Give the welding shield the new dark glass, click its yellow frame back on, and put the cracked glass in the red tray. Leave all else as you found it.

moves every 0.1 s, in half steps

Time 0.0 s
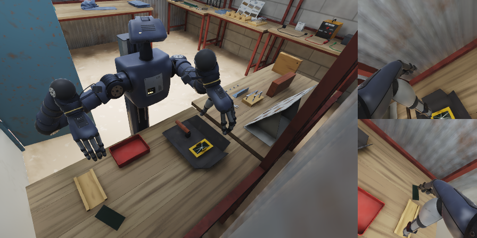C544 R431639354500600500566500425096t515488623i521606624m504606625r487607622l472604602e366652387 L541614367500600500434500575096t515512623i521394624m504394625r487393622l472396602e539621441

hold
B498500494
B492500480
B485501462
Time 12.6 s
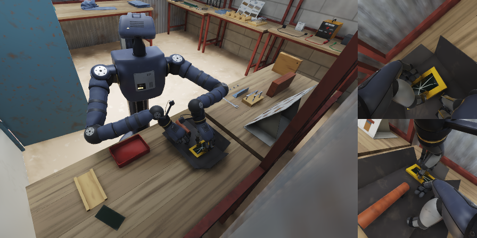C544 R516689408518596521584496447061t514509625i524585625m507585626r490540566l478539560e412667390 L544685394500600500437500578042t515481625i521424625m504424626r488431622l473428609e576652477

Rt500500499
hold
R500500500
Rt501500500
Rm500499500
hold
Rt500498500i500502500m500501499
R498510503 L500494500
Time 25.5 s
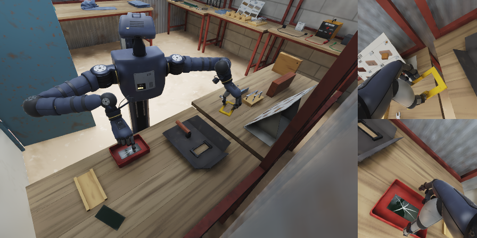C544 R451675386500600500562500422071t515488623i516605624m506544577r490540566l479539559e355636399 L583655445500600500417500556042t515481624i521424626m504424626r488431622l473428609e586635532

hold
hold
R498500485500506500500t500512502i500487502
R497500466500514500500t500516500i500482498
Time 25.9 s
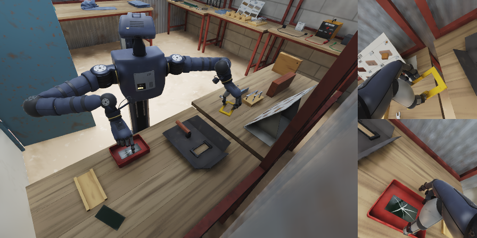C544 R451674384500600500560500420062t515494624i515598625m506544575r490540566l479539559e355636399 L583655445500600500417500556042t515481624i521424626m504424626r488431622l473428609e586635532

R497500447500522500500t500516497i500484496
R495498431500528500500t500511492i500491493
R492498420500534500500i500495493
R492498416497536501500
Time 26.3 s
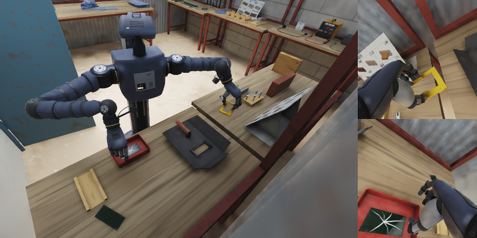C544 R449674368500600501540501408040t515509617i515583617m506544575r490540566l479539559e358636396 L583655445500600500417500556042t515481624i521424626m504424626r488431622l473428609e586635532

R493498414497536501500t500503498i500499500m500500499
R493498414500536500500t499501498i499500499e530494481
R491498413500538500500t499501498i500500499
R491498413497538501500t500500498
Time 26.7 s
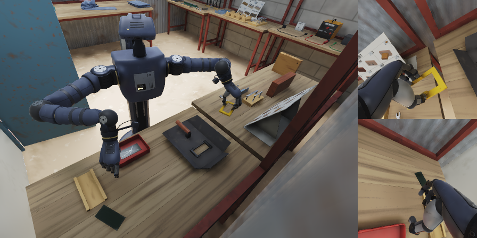C544 R448674348500600501512501401038t514510615i515583615m506544574r490540566l479539559e365636392 L583655445500600500417500556042t515481624i521424626m504424626r488431622l473428609e586636532

R493498414497536501500
R493498414500536500500
R491498413500538500500
R491498413497536501500
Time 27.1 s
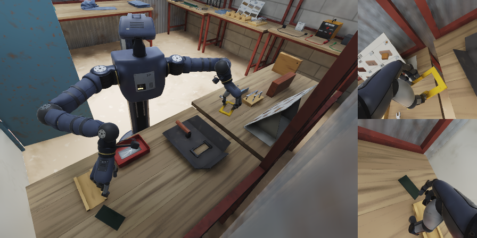C544 R446674329500600501484501401038t515511614i515583615m506544574r490540566l479539559e375636388 L583655445500600500417500556042t515481624i521424626m504424626r488431622l473428609e586636532

R492500416497536501500
R495504420497536501500e562488482 Lt502469491i500519496m500514495
R496516432497530501500e558494486
R496528449497522501500
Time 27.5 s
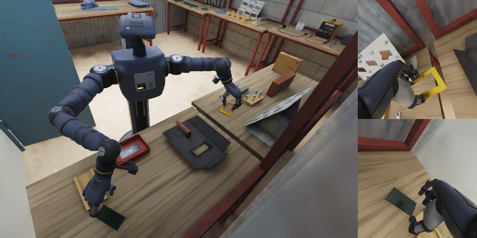C544 R445676313500600501460501408038t515511614i515583615m506544574r490540566l479539559e388635384 L584655445500600500417500556042t515481624i521424626m504424625r488431622l473428609e586635532

R497538470500512500500
R498536487 Lt503467490i499520496
R499522497497500501500
hold
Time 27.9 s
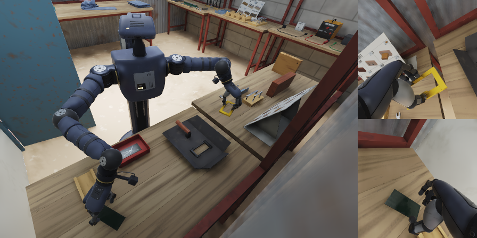C544 R444682310500600500457500410038t515511614i515583615m506544574r490540566l479539559e391638383 L583656445500600500417500556042t515481624i521424626m503424625r488431622l473428609e586635532

hold
R508510495
R515522490
R521532489 Lt502468490
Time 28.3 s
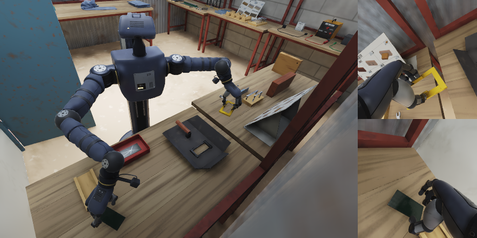C544 R446684309500600500457500410038t515511614i515583615m506544574r490540566l479539559e393639383 L583655445500600500417500556042t515481624i521424626m503424625r488431622l473428609e586635532

R521534489
R513528494
R507520497
R503518499
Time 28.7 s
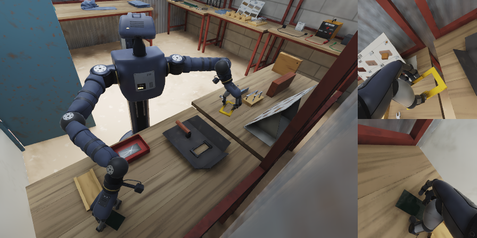C544 R449691307500600500457500410038t515511614i515583615m506544574r490540566l479539559e398642383 L583655445500600500417500556042t515481624i521424626m503424625r488431622l473428609e586635532

R502518501
R500516500
R500516500
hold
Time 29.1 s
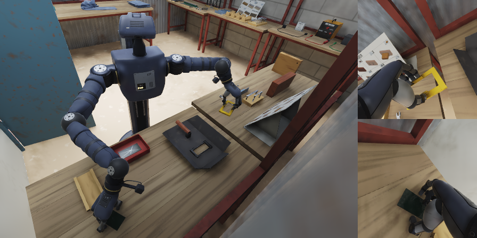C544 R449693308500600499457499410038t515511613i515584615m506544574r490540566l479539559e398643383 L583655446500600499417500556042t515481624i521424626m503424625r488431622l473428609e586635532

hold
Rt501499501
hold
Rt501503497i501496494
Rt501505494i501495493
Ri501495494
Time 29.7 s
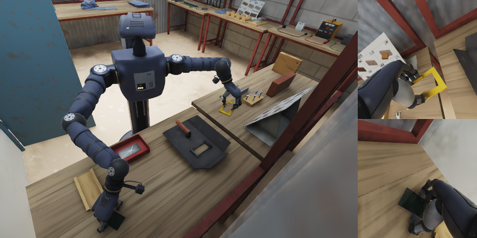C544 R449694308500600500457500410032t515514609i516579609m506544574r490540566l479539559e398644383 L583656446500600500417500556042t515481624i521424626m503424625r488431622l473428609e586635532

Rt501504496i500496498
Rt501505498i500496499
Rt501505499i500500499
R500502500500498500500t500502500i500498500
Rt500504499i501494498m500500498r500500498l500500499
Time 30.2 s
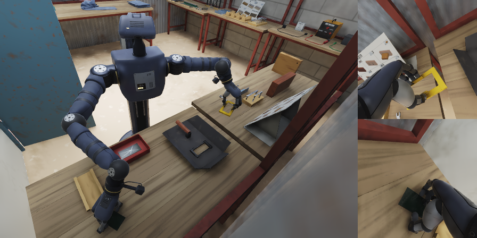C544 R449695307500600500458500409028t516518607i516578607m506544574r490540566l479539559e398644383 L583655446500600500417500556042t515481624i521424626m503424625r488431622l473428609e586635532

Rt500504499m500500497r500500497l500500497
R500500500t500506499i501492498m500500497
R500492500m500500497r500500497
R500480500t500507499i501491498m500500497r500500497l501501498
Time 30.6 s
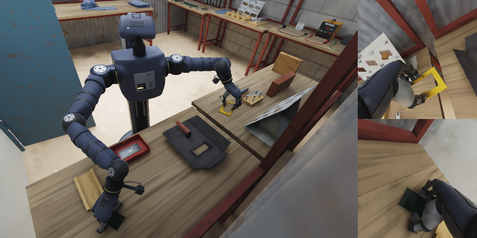C544 R449694307500600500458500409028t516517607i516577607m506544571r490540563l479539556e398644383 L583655445500600500417500556042t515481624i521424626m503424625r488431622l473428609e586635532

R502466501t500508498i501491498m500500497l501501498 Lt501469491
R502454504t500509498i501490498m500500497r500500497l500501498
R506432506e499462497
R511414509i502490497m500500497r500501497l500500498
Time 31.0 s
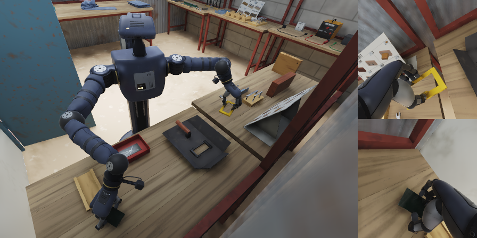C544 R450684308500600500458500409028t516517607i516577608m506544567r490540559l479540554e397639383 L583656445500600500417500556042t515481624i521424626m503424625r488431622l473428609e586635532

R528416526500492500500
R549434546500482500500m500500497l500501498
R564462560500476500500
R575486569502470501500m500501498r499501499
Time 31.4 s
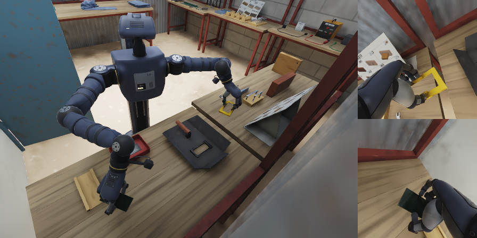C544 R458670315500600499466499406028t516517607i517577608m506544564r490541557l478541552e398633383 L583655445500600500417500556042t515481625i521424626m503424625r488431622l473428609e586636532

R581500574502466501500e512500500
R581502574500466500500e517498499
R580500573501468498500r500501499l500500499e522502499
R581500574501468498500e528500500
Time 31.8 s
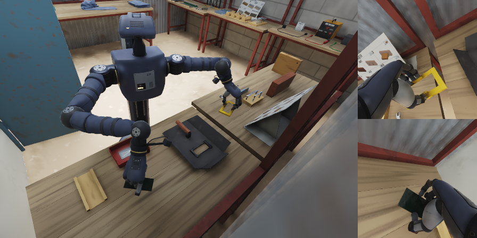C544 R478670334500600500494500400029t516517607i517577608m506545563r490542557l478542552e402633382 L583655445500600500417500556042t515481625i521424626m503424625r488431622l473428609e586635532

R581498574500468500500
R581498574502466501500
R579500575502466501500
R580500573501468498500
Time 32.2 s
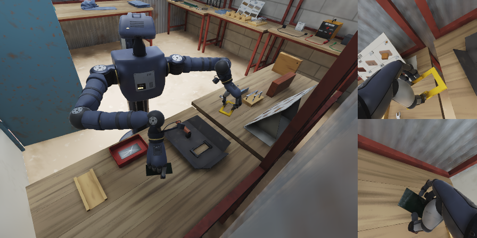C544 R494669348499600500516500401029t516517607i517577608m506545563r490542556l478541551e411634383 L583655445500600500417500556042t515481625i521424626m503424625r488431622l473428609e586635532

R581500574501468498500e549498504
R580500573500468500500e551496508
R580498573500468500500e555498510
R581500574501466498500e556500512
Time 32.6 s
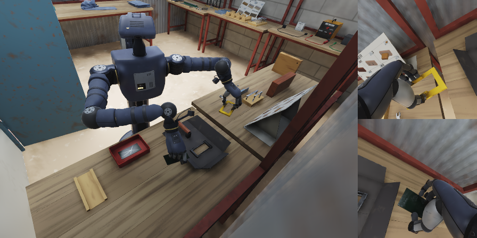C544 R514670367499600500543500410029t516517607i517577608m506545563r490542556l478541551e423634384 L583655445500600500417500556042t515481625i521424626m503424625r488431622l473428609e586635532

R580504573501466498500e557502513
R576510571500470500500e559504519
R570522566500480500500e555510521
R561536558501490498500e554518523
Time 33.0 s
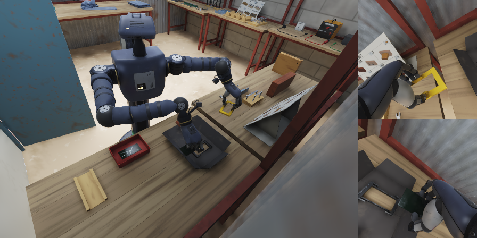C544 R531672383499600500562501421029t516517607i517577608m506545563r490542556l478541551e436634389 L583655445500600500417500556042t515481625i521424626m503424625r488431622l473428609e586635532

R544536540
R525528524498498499500
R510516511
hold
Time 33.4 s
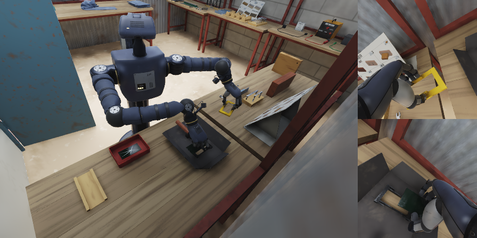C544 R538679389500600500563500423029t516517607i517577608m506545563r490542556l478541551e442638392 L584655445500600500417500556042t515481625i521424626m503424625r488431622l473428609e586635532

hold
hold
R511508509502500504500
R521520520507500509500
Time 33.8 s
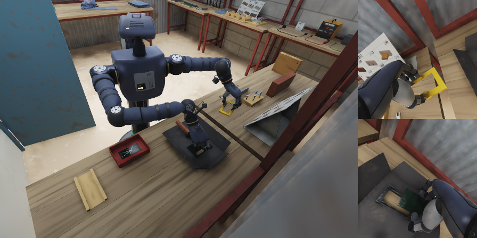C544 R539680390498600501563502423029t516517607i517577608m506545563r490542556l478541551e444638392 L583655445500600500417500556042t515481625i521424626m503424625r488431622l473428609e586635532

R530530527508500510500e539490524
R532534528507500511500e548484529
R524528522505502510500e536498526
R513522513e521506515
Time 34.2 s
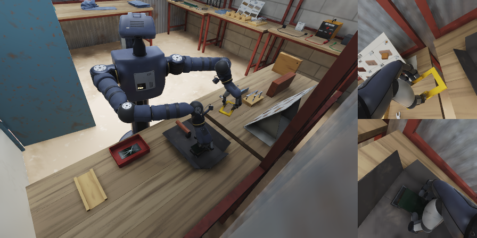C544 R545687396490599507562511423029t516517607i517577608m506545563r490542556l478541551e453637398 L584655446500600500417500556042t515481625i521424626m503424625r488431622l473428609e586635532

R504518505502500501500
R502518501
R503510502
R504504505
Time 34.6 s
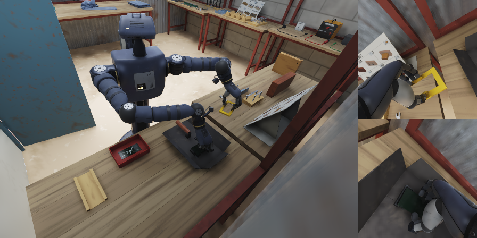C544 R546690396490599507562512423029t516517607i517577608m506545563r490542556l478541551e454639399 L583655445500600500417500556042t515481625i521424626m503424625r488431622l473428609e586635532

R502504504504500493500
R500506500510500487500 Lt502469491i500519496
R499504495508500491500
R501502494
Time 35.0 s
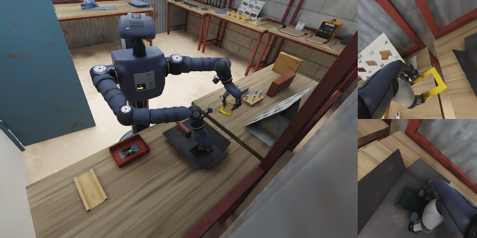C544 R546691396496599512563512423029t516517607i517577608m506545563r490542556l478541551e452641398 L583655445500600500417500556042t515481625i521424626m503424625r488431622l473428609e586635532

R504500498
R504500498498500499500
R501502498494500494500
R498504499489500491500 Lm501513497
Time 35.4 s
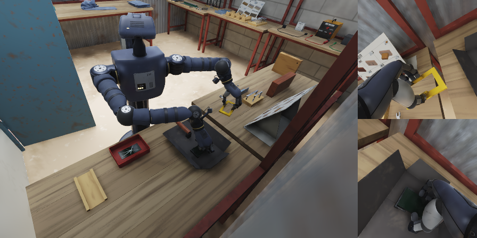C544 R547691396498600510563509423029t516517608i517577608m506545563r490542556l478541551e452641398 L584656445500600500417500556042t515481625i521424626m503424625r488431622l473428609e586635532

R498504499487500490500
R499504502491500492500
R499502502496500495500
hold
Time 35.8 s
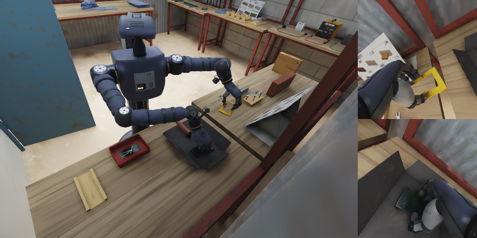C544 R547692395504600503563500423029t516517607i517577608m506545563r490542556l478541551e449642396 L583655445500600500417500556042t514481624i522424626m504423625r488431622l473428609e586635532

hold
Rt500505499i500495499
R501502498t500500501i500499500
Rt500498500i500502500
Rt500497502i500503502 Lt503470491i499519496
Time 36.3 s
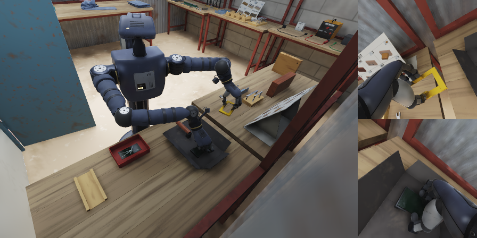C544 R547692395504600503563500423030t516516608i517577608m506545563r490542556l478541551e450642396 L583655445500600500417500556042t514481624i522424626m504423625r488431622l473428609e586635532

Rt499495503i499505504
Rt499494506i499505506m500499503r500499502l500499501
R500498500t499496505m500499507r500497503l501497503
Rm500499508r500499506l501498505
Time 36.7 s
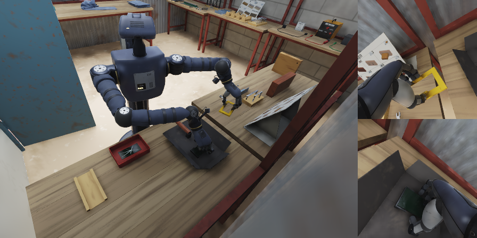C544 R547692395504600503563500423039t515510614i516583614m506544567r490540558l478539553e450642396 L583655445500600500417500556042t515481624i521424626m504424625r488431622l473428609e586635532

R501498498t500501500m500499507r500499504
R502500497t499501500m500500505r500500503
R502500497t500501499r500500502l500500502
R504500498r500500502
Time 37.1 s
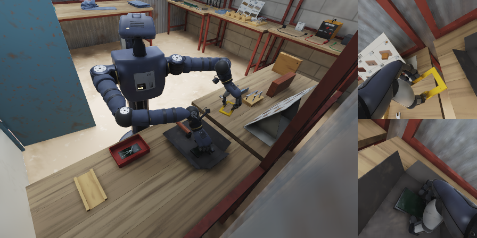C544 R547692395503600503563500423038t515511614i516583614m506543573r490540562l478539556e450642397 L583655445500600500417500556042t515481624i521424626m504424625r488431622l473428609e586635532

R505500496m500500501r500500502l500500502
Rr500500502
R498498499r500500502l501500502
R496494502r500500502
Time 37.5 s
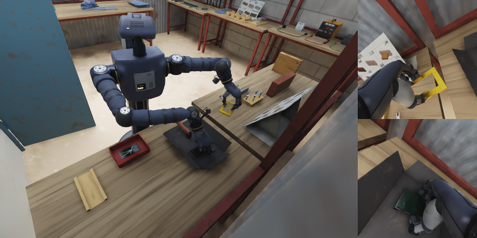C544 R548692394504600503563500423038t515511613i516583614m506543574r490540565l479539559e450642397 L584655445500600500417500556042t515481624i521424626m504424625r488431622l473428609e586635532

R495484501
R493474500499498502500
R492456498496494502500e492470493
R490436494496490502500e487460490
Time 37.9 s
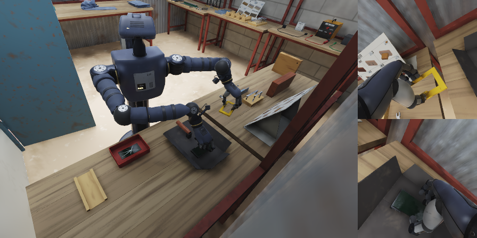C544 R546684394503600501566499425037t515511613i516583614m506543574r490540566l479539559e449639396 L584656445500600500417500556042t515481624i521424626m504424625r488431622l473428609e586635532

R477424491498488503500e479458485 L494502494500502500500t504470491m500513496
R460422492498488503500e466456479 L486504480500504500500
R439436496498486503500 L474508461500508500500
R419458503499484502500 L463512445500510500500
